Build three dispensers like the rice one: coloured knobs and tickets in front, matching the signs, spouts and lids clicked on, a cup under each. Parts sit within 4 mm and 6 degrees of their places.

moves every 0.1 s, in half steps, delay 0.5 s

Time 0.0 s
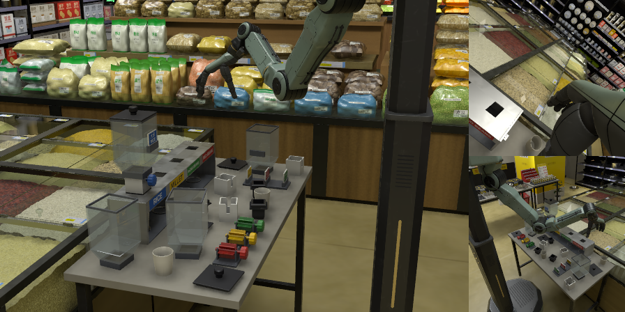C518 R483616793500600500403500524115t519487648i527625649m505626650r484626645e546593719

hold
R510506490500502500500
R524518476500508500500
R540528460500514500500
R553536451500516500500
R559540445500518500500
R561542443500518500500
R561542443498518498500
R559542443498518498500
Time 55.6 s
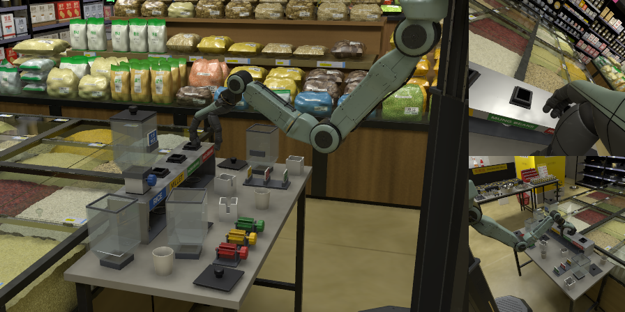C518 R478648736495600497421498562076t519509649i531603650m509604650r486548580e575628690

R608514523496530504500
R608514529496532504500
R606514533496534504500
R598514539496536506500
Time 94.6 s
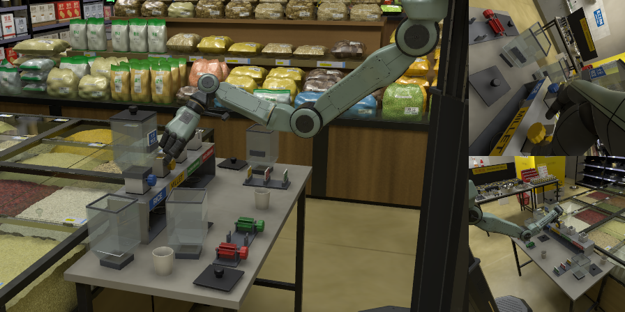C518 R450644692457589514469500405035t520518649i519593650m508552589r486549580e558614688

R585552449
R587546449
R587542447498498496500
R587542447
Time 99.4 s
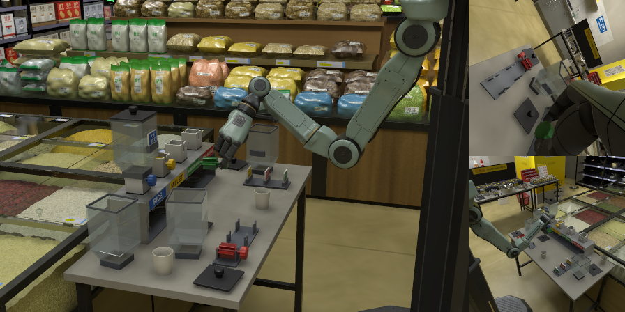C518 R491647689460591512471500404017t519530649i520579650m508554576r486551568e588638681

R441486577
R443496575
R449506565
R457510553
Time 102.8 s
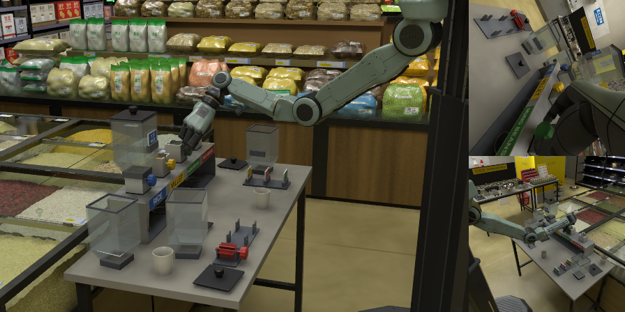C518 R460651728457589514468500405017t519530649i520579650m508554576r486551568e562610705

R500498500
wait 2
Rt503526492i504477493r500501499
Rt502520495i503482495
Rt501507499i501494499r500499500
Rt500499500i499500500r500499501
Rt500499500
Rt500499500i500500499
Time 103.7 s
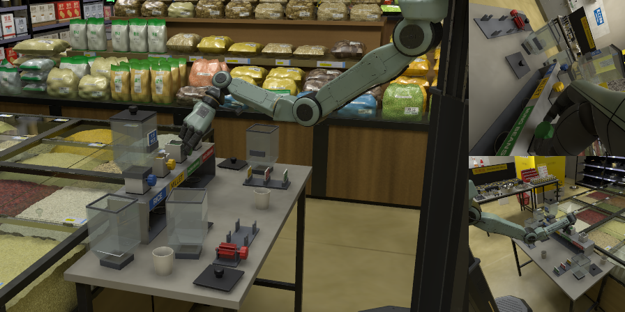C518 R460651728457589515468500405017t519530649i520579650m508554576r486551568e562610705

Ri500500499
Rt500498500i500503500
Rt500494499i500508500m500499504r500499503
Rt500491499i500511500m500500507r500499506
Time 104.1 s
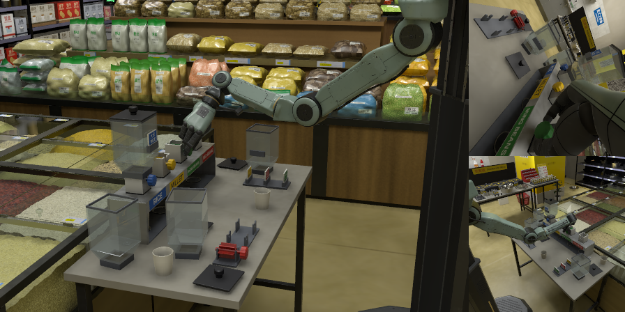C518 R460651728457589515468500405018t520529649i521580650m508554576r486551568e562610705

Rt500492500i499509500m500500507r500499506
Rt500496500m500500507r500499507
Rm500499506r500499505
R500494500r500499504
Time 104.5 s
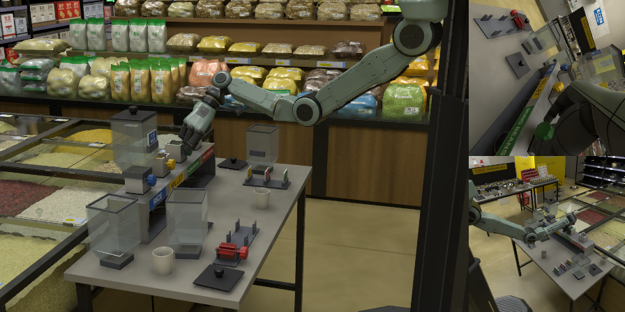C518 R460651728457589515468500405021t520527649i520582649m508554576r486551568e562610705

R500472500m500500502
R502448494m500500501
R512452468502500502500
R525472440502500504500
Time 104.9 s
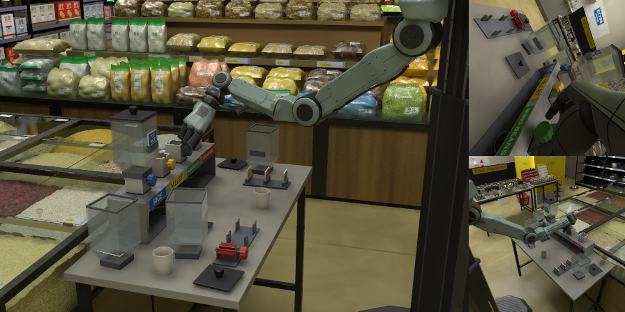C518 R460651728457589515468500405035t519519648i519593650m508553585r486549576e562610705

R533496420502500506500
R535516408500498506500
R539528402500498504500
R539530400500498504500
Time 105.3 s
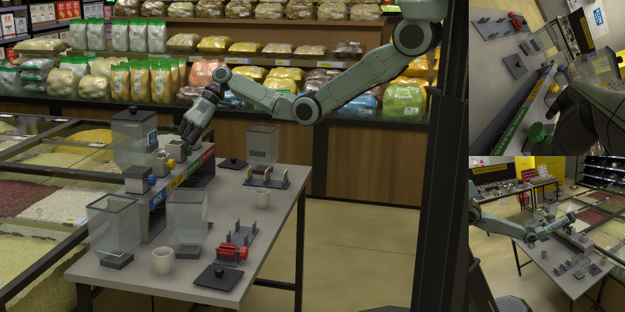C518 R460645728457589515468500405035t520519648i519593650m508552589r486548579e562610706

R537528402500500504500
R537524402502500504500
R539522402502498504500
R539520402500498504500
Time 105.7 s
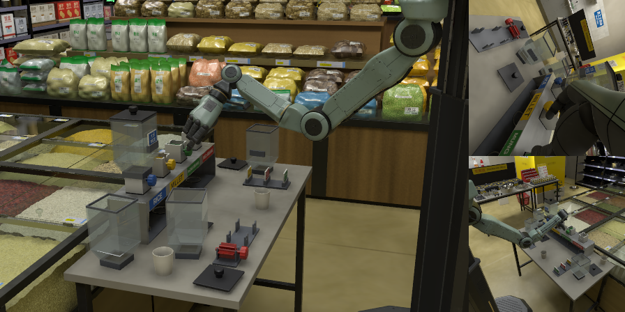C518 R467642712453587516468500405035t520519648i519593650m508552589r486548579e569622696

R539518402500498504500
R539518400500498504500
R539520400500498506500
R539522402
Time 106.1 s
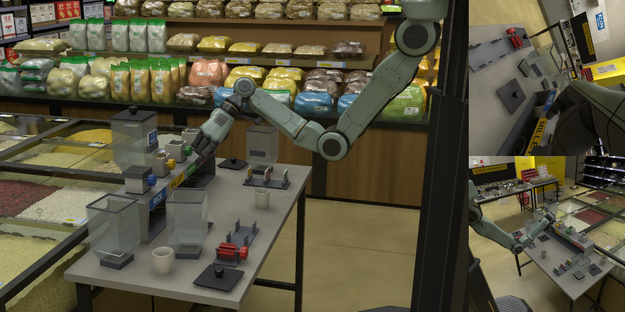C518 R475648690450585517468501405035t520519648i519593650m508552589r486548579e581634683

R539524404502498504500
R537526404502498506500
R537530404
R539532406500500504500
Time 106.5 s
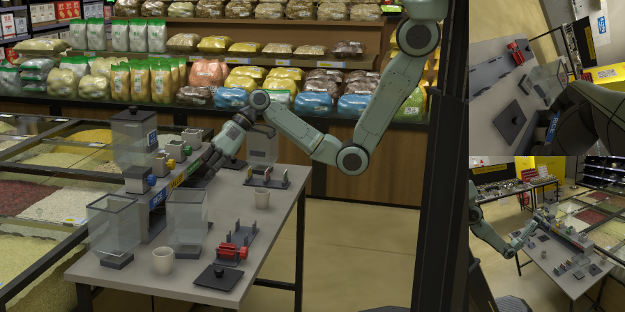C518 R484652669448583517469500405035t520519648i519593650m508552589r486548579e593641672

R537534406500498506500
R537540406500498506500
R537544410500498504500
R535546412500498504500
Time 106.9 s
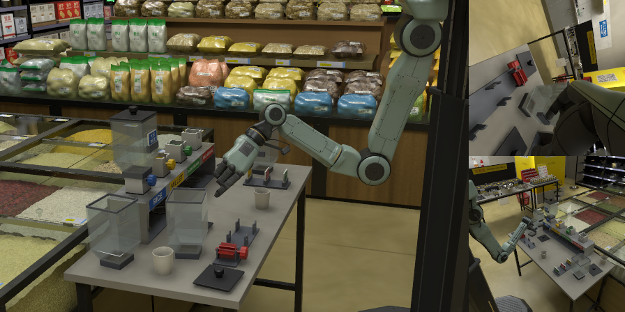C518 R493657647444581518470501405035t520519648i519593650m508552589r486548579e607646664

R531542422500498504500
R525538438500498504500
R514526462
R506510486
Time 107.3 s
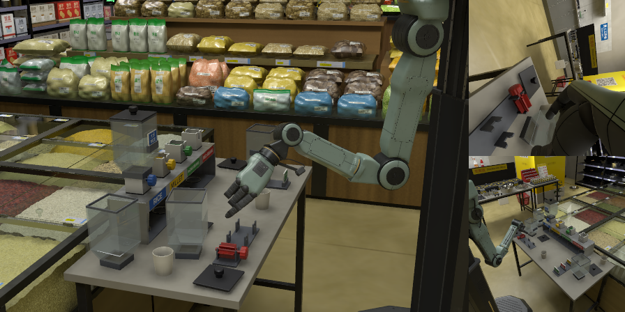C518 R501665627441579519470500405035t520519648i519593650m508552589r486548579e618648661

hold
hold
hold
hold
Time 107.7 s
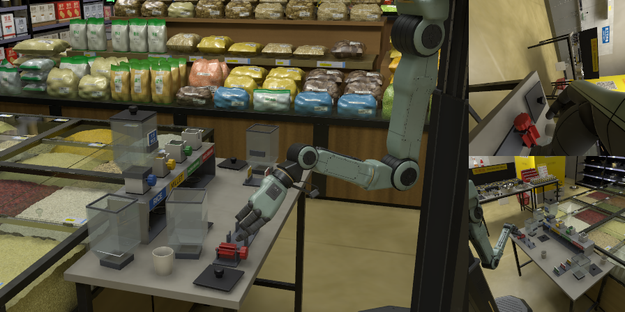C518 R508674610439577519471501404035t520519648i519593650m508552589r486548579e624648661

R496528500t500502500i500498500
R494556500500500502500t500505500i500496500
R496556500i500495500
R500540498t500504500i500495500
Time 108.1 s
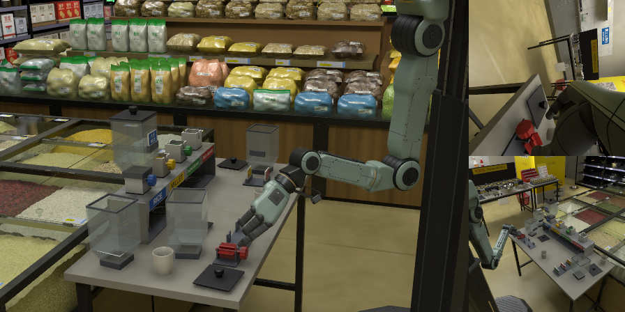C518 R508675608439577519471500404035t520519648i519593650m508552589r486548579e625648661

R502522498t499503500i500496500
Rt500503500i501496500
Rt500503500i501496500
Rt500503500i500496500
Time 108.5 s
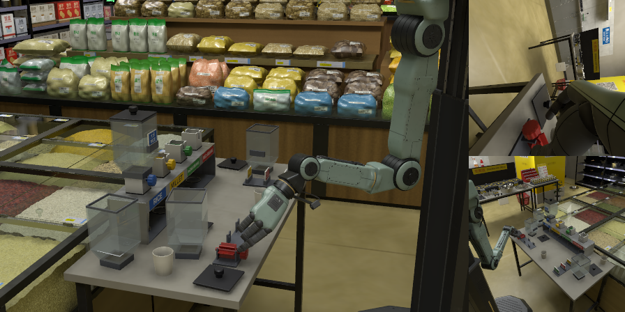C518 R508681608439577519471500404032t520520648i519591650m508552589r486548579e626648661

Rt500503500i500496500
Rt500503500i500496500
Rt500503500i500496500
Rt500499500i500501500
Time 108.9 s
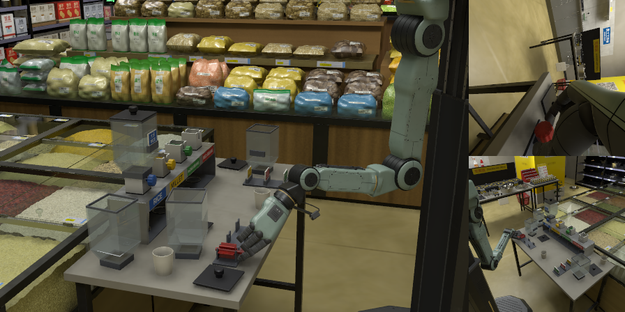C518 R508687608438576519471500404025t519525648i520586650m508552589r486548579e626648662

Rt500508498i501492498m500500499r500500499
R500496500t502518496i503483495m500500496r500500496
R500472500t502525494i504476493
R498446506m500500496r500500496
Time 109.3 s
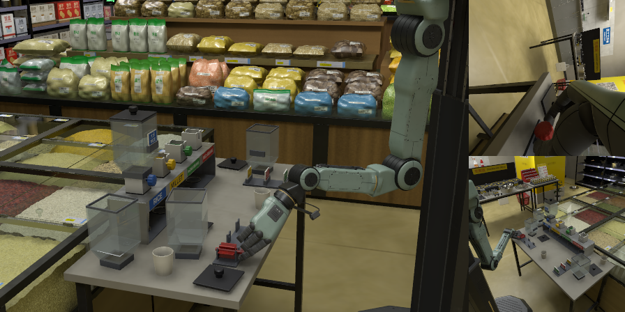C518 R508687608438576519471500404019t520528648i520581650m508552589r486548579e626648662

R498432530i503477493m500500496r500500497
R497432558t502524493m500500496r500501497
R497444582m500500496r500501497
R495456596
R493464602m500500496r500501497
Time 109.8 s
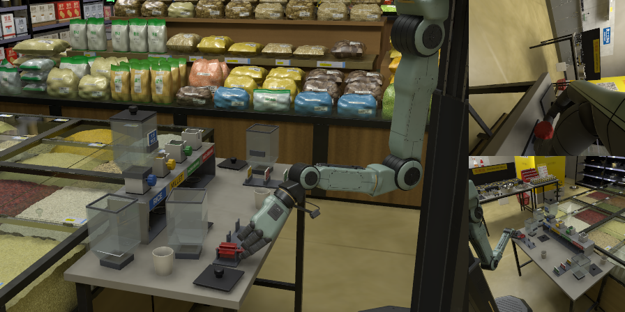C518 R508684608438576519471500404016t520530648i521579649m508552586r486548576e626648662

R493468602
R491470602m500501497r500501497
R489468602
R487468602
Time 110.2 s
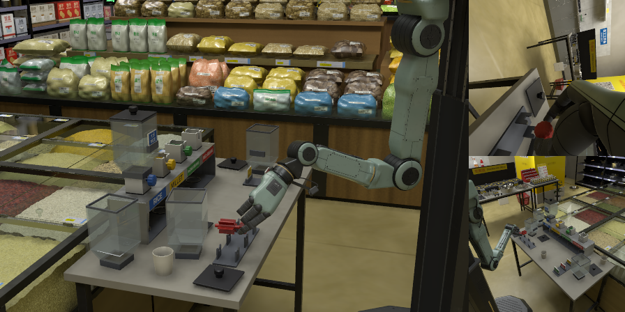C518 R507670619438576518471499404016t520531648i520579650m508552581r486549572e627648662

R485468602m500501499r500501499
R483466602
R481466600
R479466600
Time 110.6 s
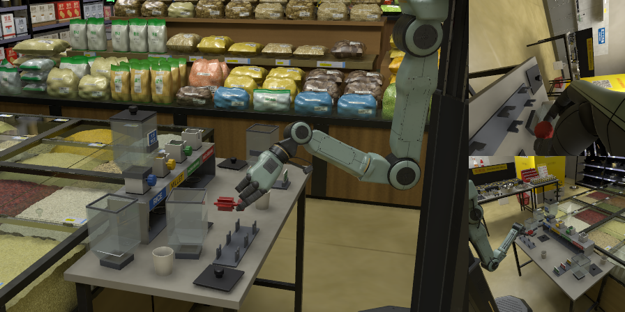C518 R506663641438576518472499404016t520531648i520579650m508553577r486550569e626648663

R479466602
R477468602
R477470600
R475470598
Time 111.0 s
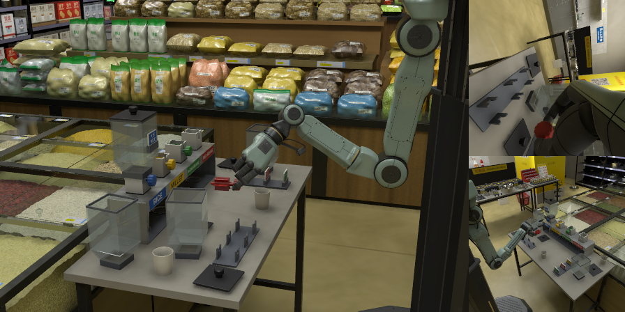C518 R502655663438576518472499404017t520531648i520579650m508554575r486551567e618648666

R475470598
R473472598
R473474598
R471476598
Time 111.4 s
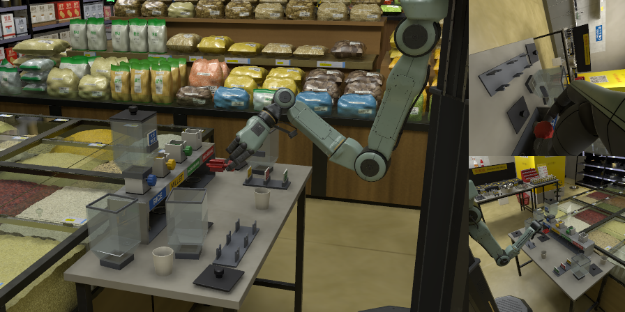C518 R498648685438576518471499404017t520531648i520579650m508554575r486551567e606645674

R469476598
R467478598
R467482598
R467486598
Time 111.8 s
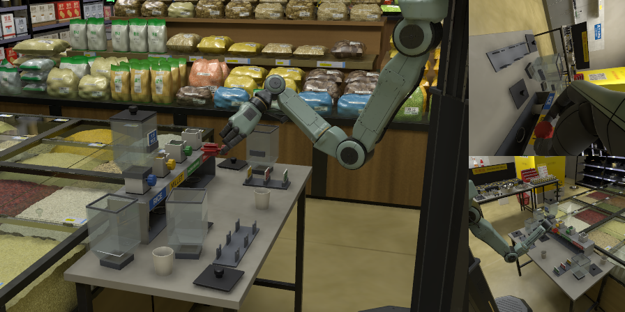C518 R492642707438576518471499404017t520531648i520579650m508554575r486551567e594639687

R467490598
R467496592
R469502586502502500500
R471508576
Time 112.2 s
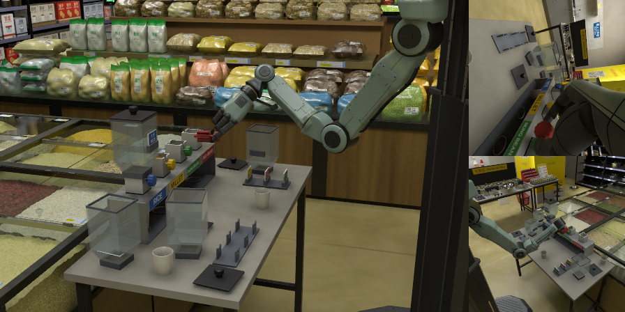C518 R485637728438576518472499404017t520531648i520579650m508554575r486551567e584630701

R477510566
R486508542
R494502516
hold
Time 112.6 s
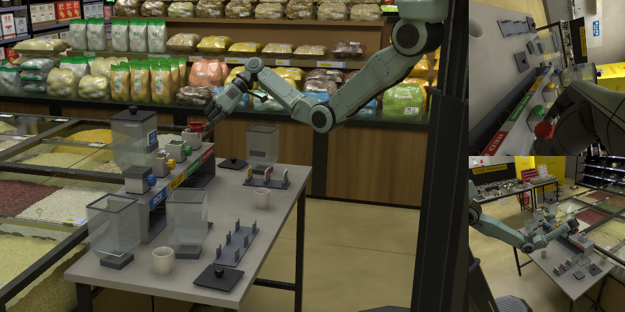C518 R477635750438577518471499404017t520531648i520579650m508554575r486551567e576617714

hold
hold
hold
hold
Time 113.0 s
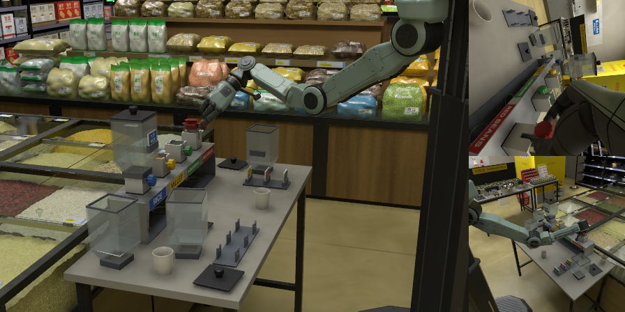C518 R472637764438577518471499404017t520531648i520579650m508554575r486551567e572605723

R500502500
hold
hold
R500502498502502504500
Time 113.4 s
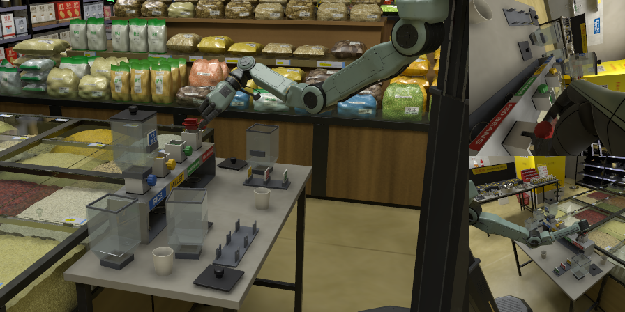C518 R472637764438576519471500404017t520531648i520579650m508554575r486551567e572605723

R502508496502502506500
R502516496502502506500
R502522500
R500526500500500500500
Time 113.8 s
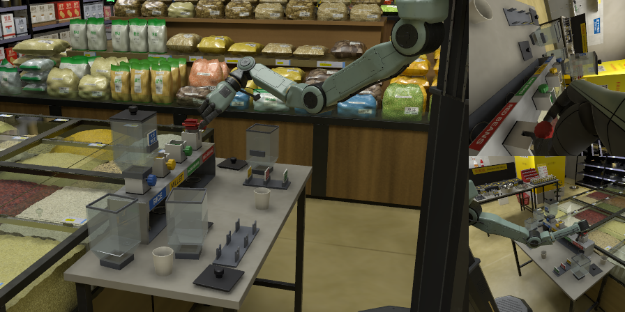C518 R472637764438576519471500404017t520531648i520579650m508554575r486551567e572605723

R500526500
R500528500
R502528500
R502526500
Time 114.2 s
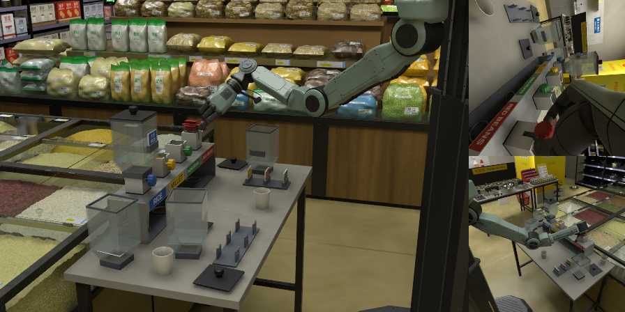C518 R472639764436574521469500405017t520531648i520579650m508554575r486551567e573608722

R500524500
R500520498
R500512498
hold
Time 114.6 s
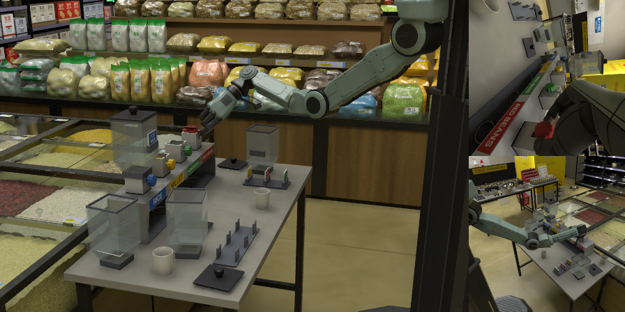C518 R472645764436574520469500405017t520531648i520579650m508554575r486551567e574609721

R500500500
hold
hold
Rt501512497i502488497
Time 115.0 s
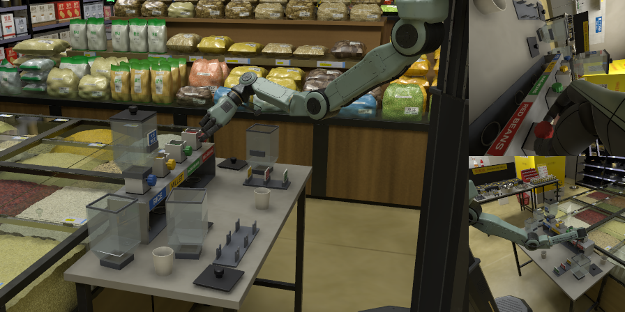C518 R472650764436574520470500405017t520531648i520579650m508554575r486551567e574609721

Rt501500500i500499500
Rt500499500i500501500
hold
Rt499500500i500501500
Rt500499500
Rt500496500i500505500m500500501r500500501
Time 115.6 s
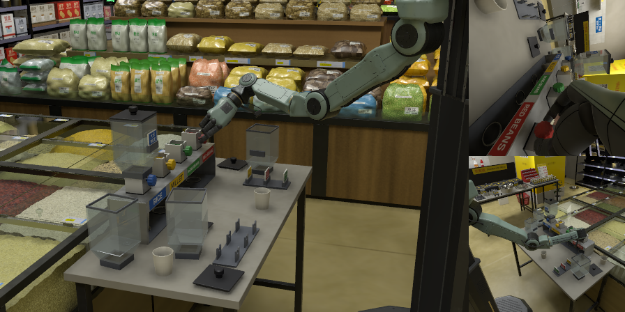C518 R472651764436574520469500405018t520530648i520580650m508554575r486551567e574610721

Rt500492500i500510500m500499506r500498506
Rt499492500i499510500m500499507r501497508
Rm500500507r500497508
Rt500498500m499500507r500499506
Rm499499506r500500504
R500492500m500499505
